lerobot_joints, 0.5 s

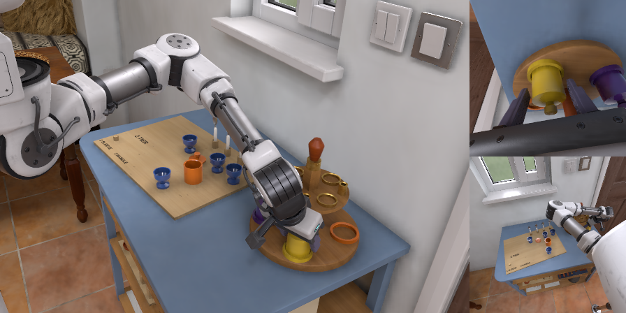R joints -17 97 106 122 -60 -85 -117, 654 -252 61, 49 7 -87, -14 99 0, 63. Torso joints 610. Base. Camera 96 -630 644, 59 62 -51, 73 -68 3
{"j1.pos": -17.1, "j2.pos": 96.9, "j3.pos": 106.2, "j4.pos": 121.6, "j5.pos": -59.9, "j6.pos": -85.5, "j7.pos": -117.3, "grip.pos": 57, "t1.pos": 609.8, "forward.pos": 0.0, "left.pos": 0.0, "turn_left.pos": 0.0}

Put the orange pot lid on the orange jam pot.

{"j1.pos": -17.7, "j2.pos": 100.5, "j3.pos": 99.6, "j4.pos": 127.2, "j5.pos": -67.0, "j6.pos": -91.6, "j7.pos": -122.0, "grip.pos": 28, "t1.pos": 610.6, "forward.pos": -0.1, "left.pos": 0.2, "turn_left.pos": 0.0}
